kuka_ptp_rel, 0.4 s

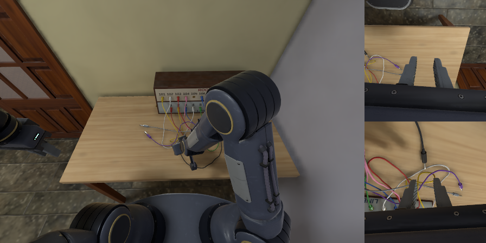R joints -52 48 -23 127 22 -12 -13, 405 8 110, 46 21 -86, -41 91 0, 28. L joints -6 -27 -18 110 -26 86 -16, 237 388 382, 10 -1 -99, 4 100 0, 29. Torso joints 587. Base. Head 0 52. Camera 46 1 773, 61 0 -79, 0 -100 0

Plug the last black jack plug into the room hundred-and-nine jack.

R: PTP_REL {A1 6.82, A2 10.69, A3 4.87, A4 -5.47, A5 -1.78, A6 -6.57, A7 1.99}
L: PTP_REL {A1 0.01, A2 -0.07, A3 0.02, A4 0.06, A5 -0.01, A6 0.00, A7 0.01}
